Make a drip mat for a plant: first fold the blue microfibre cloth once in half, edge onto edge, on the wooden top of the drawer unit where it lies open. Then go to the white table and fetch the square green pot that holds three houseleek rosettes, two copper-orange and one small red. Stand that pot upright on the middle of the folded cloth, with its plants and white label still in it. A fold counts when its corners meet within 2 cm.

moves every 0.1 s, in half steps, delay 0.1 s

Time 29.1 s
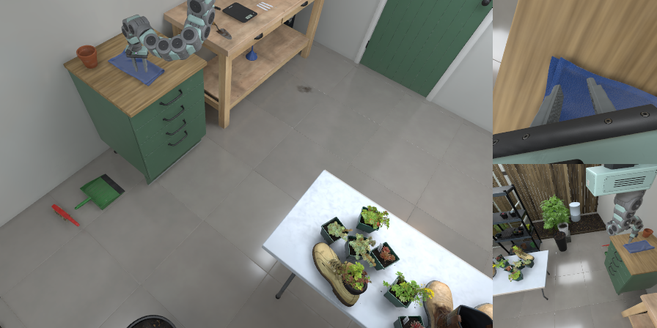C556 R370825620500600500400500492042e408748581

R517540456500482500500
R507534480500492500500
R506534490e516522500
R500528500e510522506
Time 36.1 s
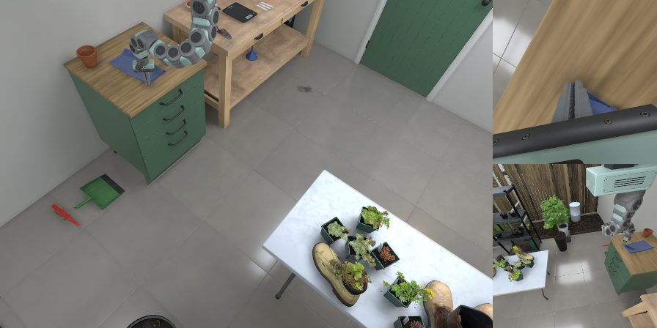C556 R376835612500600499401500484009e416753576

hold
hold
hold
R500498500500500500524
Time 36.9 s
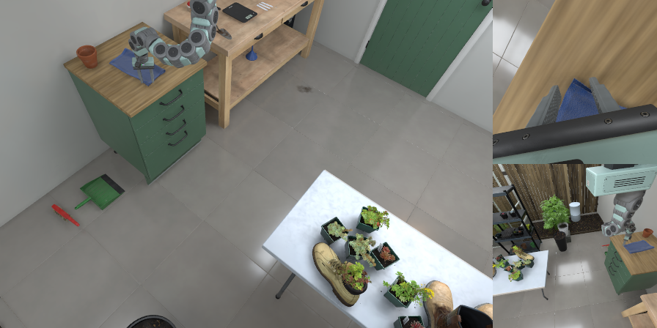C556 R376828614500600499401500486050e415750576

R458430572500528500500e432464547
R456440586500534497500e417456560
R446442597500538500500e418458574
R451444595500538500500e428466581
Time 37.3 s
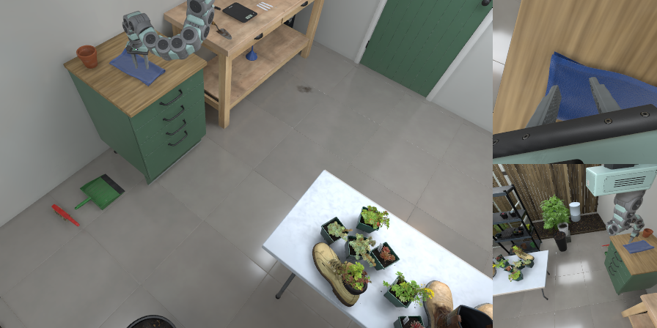C556 R366814631500600500400500509050e400742588

R453444589500536500500
R457450582500532500500
R464462565500524500500
R479476542500516500500
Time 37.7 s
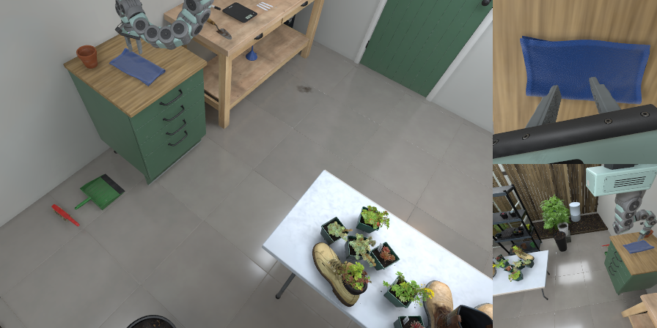C556 R357804648500600500405500532050e389737604

R490486520500508500500
hold
hold
R499502499
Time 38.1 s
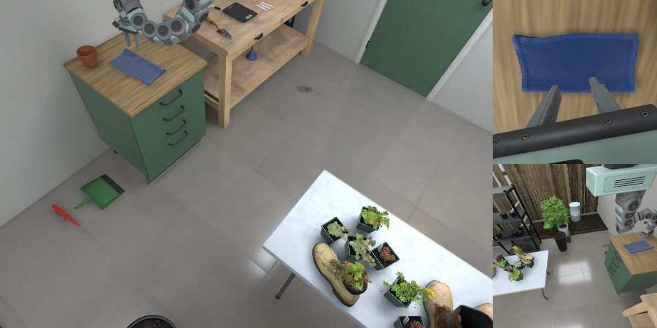C556 R356802651500600500406500535050e387736607

hold
B499500501
B496502505
B492505510
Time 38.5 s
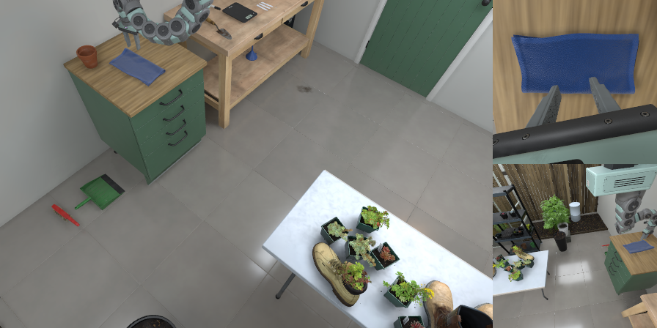C556 R356802650500600500406500534050e387736606

B487507516
B482509521
B478512526
B474514531
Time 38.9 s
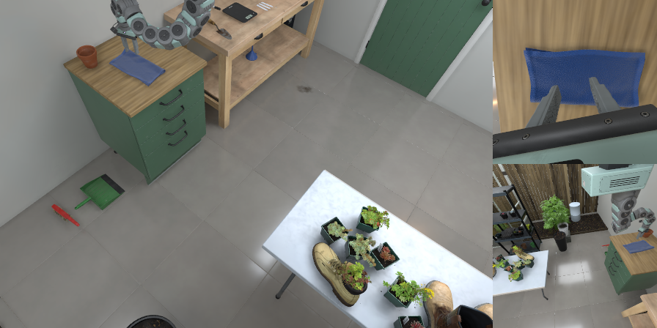C556 R356802634500600500404500529050e390736593

B470516536
B466518541
B462520545
B458521549
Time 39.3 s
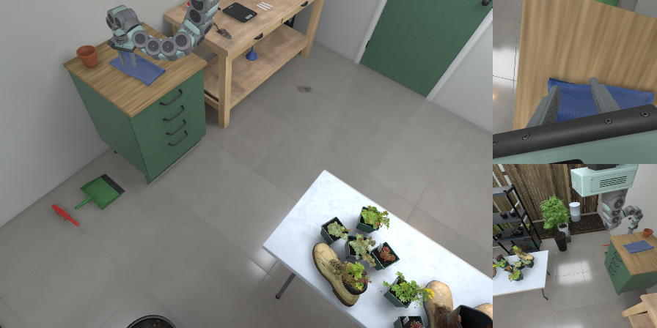C556 R358802603500600500401500517050e397736566

B454522554
B451524558
B448526561
B446527564
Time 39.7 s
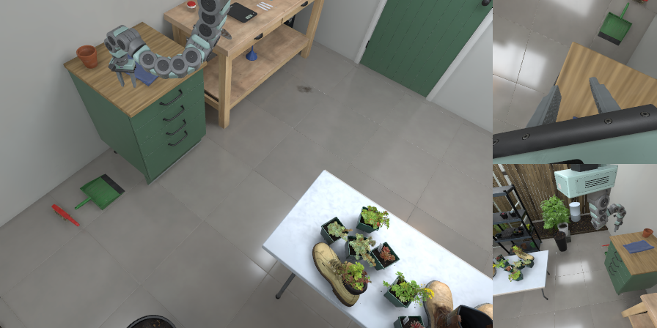C556 R368802560500600500400500499050e412736531

B443527567
B440528570
B438530572
B437531574
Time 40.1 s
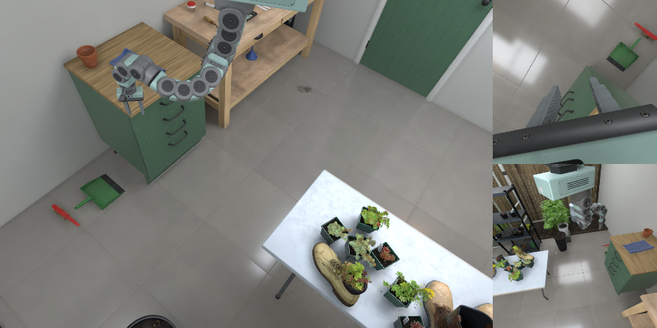C556 R390802511500600500402500478050e440736492

B435531576
B434531577
B433531578
B433531578
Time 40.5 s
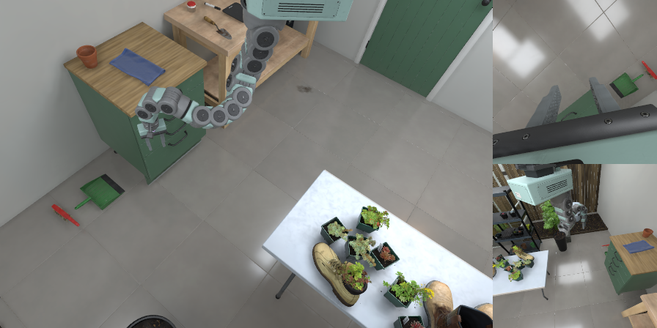C556 R425802464500600500410500456050e478736456

B433532578
B433532578
B433531578
B434531577
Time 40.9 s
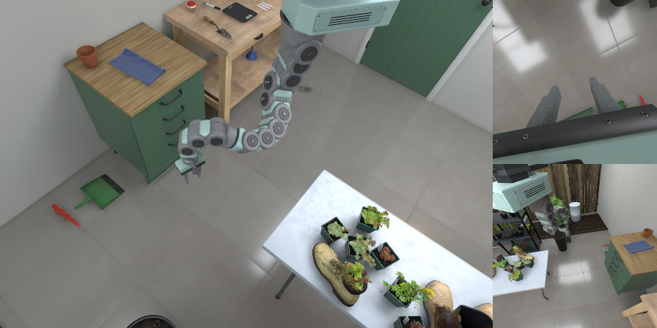C556 R472802425500600500423500436050e526736431

B436531576
B437530574
B439529572
B441528569
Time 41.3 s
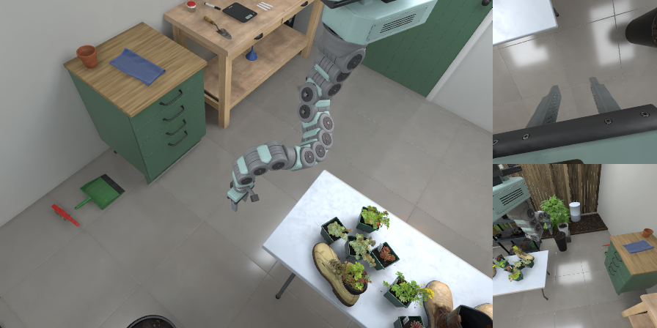C556 R524802400500600501439500420050e575736417

B443528567
B445527564
B448525561
B452524557
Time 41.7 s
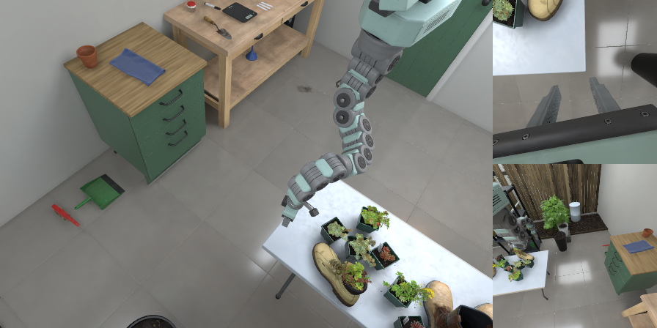C556 R572802388500600500456500410050e619736415

B456522553
B459521549
B462519544
B466518540
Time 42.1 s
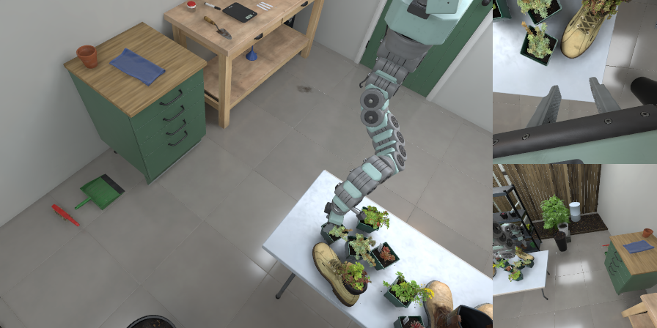C556 R611802385500600500470500404050e653736419

R499500501 B471515535
B475513531
B479511525
B483509520
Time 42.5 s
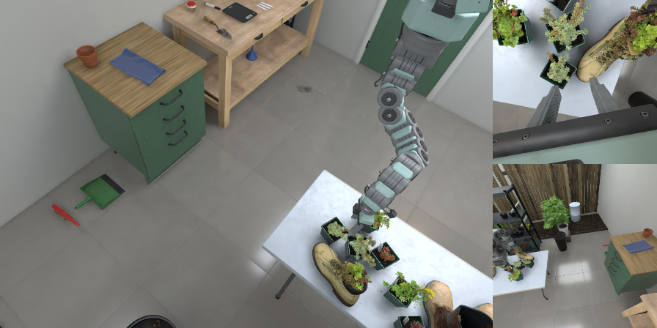C556 R635802387500600500480500402050e673736424

B487507515
B492505510
hold
hold
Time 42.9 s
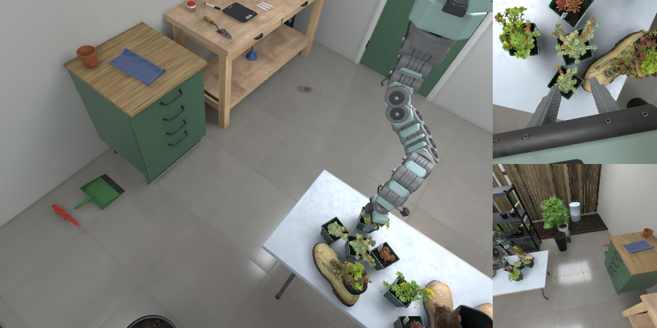C556 R643802388500600500483500401050e680736426

hold
hold
R515508495500508500540
R532520488500520500540
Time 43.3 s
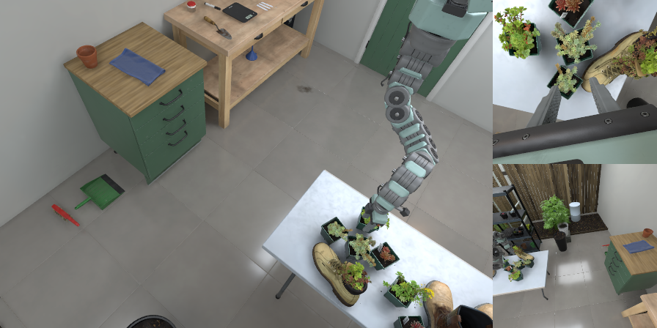C556 R644803387500600500481500402050e681736426

R554534481500534500540
R569544476500544500540
R580550470497552500540e532526512
R586552466497556500540
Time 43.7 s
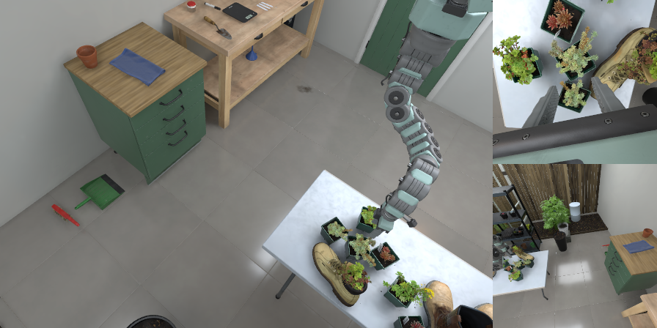C556 R657812383500600501453501412066e687739428

R587554468497556500540
R587554465497556500535
R580552470499556499500
R566552470496554499500
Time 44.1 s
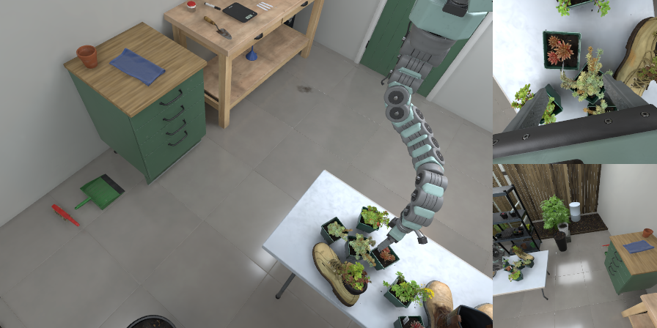C556 R675823376499600501422500438102e690743428

R552564477496536499500
R539574483497518500500
R519566493499506499500
R508548497
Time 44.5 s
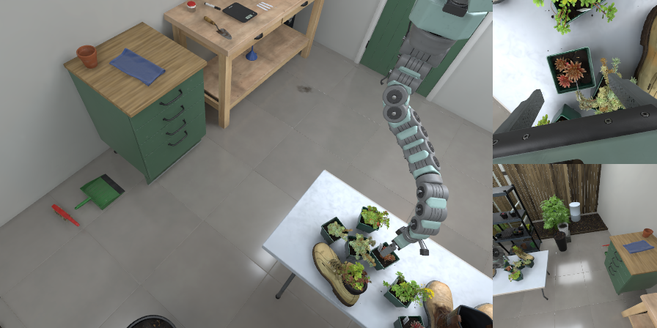C556 R684837373499600501412500452110e687749426

R500526497
hold
hold
hold
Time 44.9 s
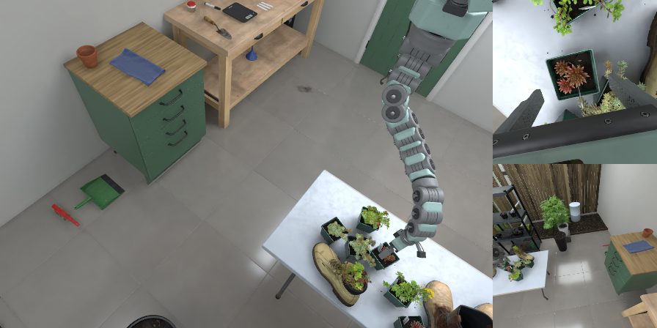C556 R684841373500600500412500452110e686750425

hold
hold
R501520501
R504540501
R506548502
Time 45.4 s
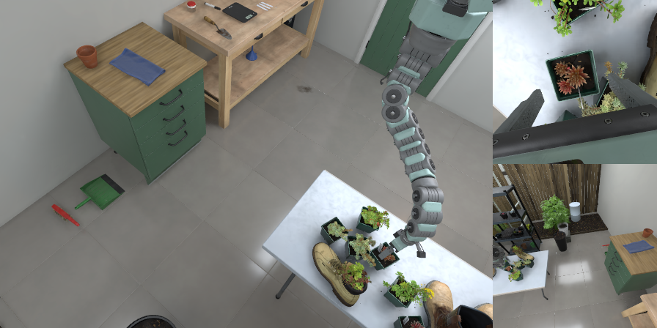C556 R684844373500600500412500452110e684752425

R504544501
R504542504
R503536503
R501532499
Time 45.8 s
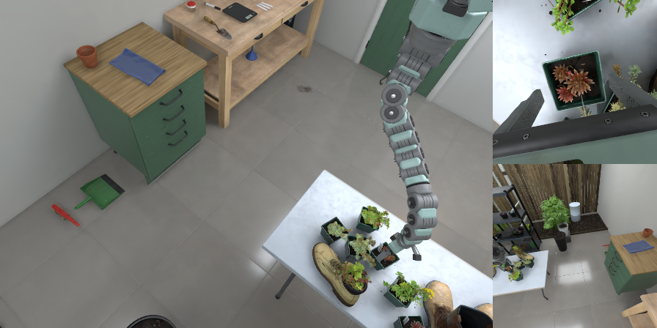C556 R685853374500600501412500452110e679755422

R497530497
R503530503e488510489
R501526499e492510491
R499516499e494506492
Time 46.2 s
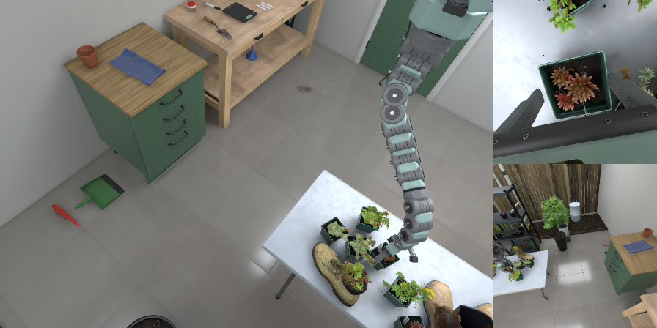C556 R685859374500600500412500452110e676756419

hold
hold
R503498500500500500497
R500500500
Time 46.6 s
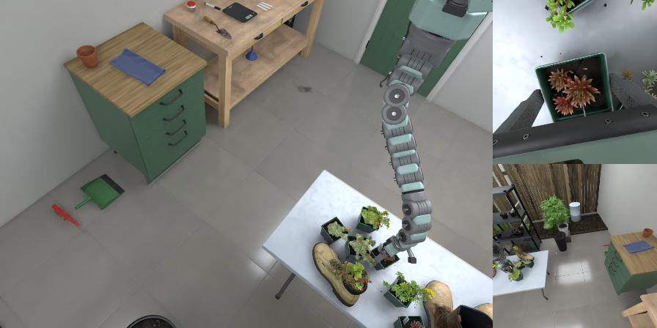C556 R685861374500600500412500452110e676756419

hold
hold
R500500500500500500497
hold
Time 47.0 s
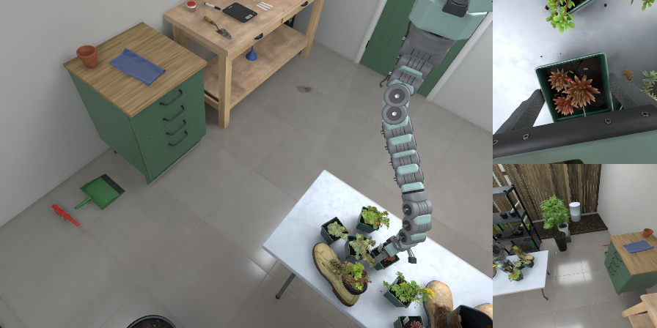C556 R685861374500600500412500452104e676756419

R500500500500500500497
hold
R500500500500500500497
hold
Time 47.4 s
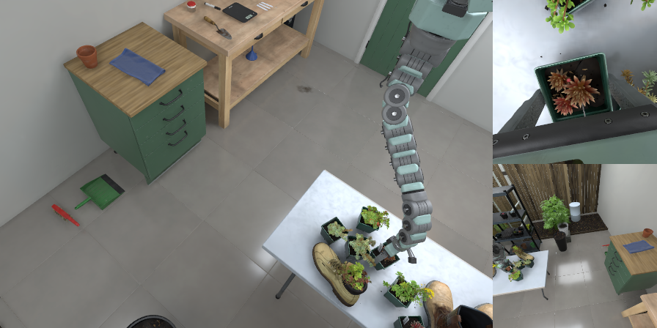C556 R685861373500600500412500452098e676756419

R500500500500500500497
hold
R500500500500500500497
hold
hold
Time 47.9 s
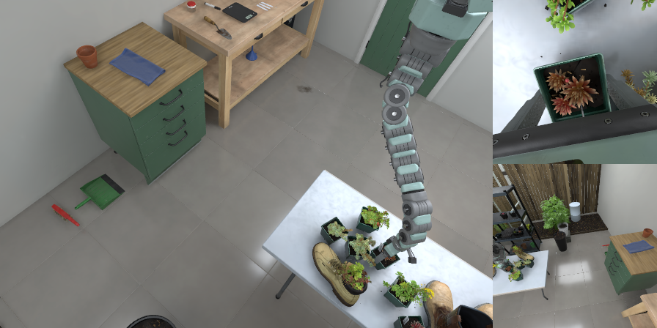C556 R685861374500600500412500452094e676756419

R500500500500500500497
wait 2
R501484499e518508519
R501466499e535512533
R503448503
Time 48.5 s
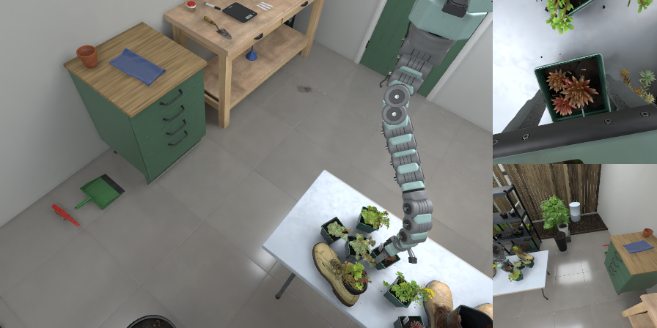C556 R685857374500600500412500452094e679758422

R499430499
R500410497
R501394496
R501386499e544450507
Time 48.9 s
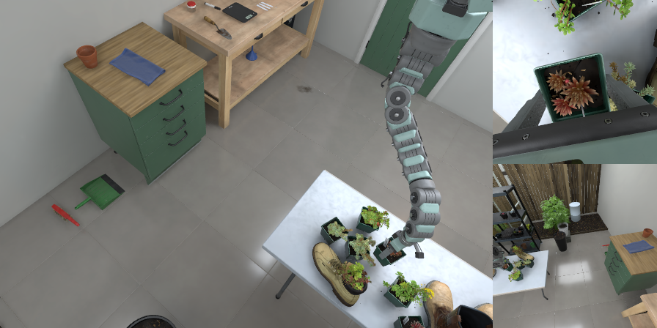C556 R685840374500600500412500452094e688754427

R500384497e541440499
R500382497e534438492
R501384499e531434490
R500388497
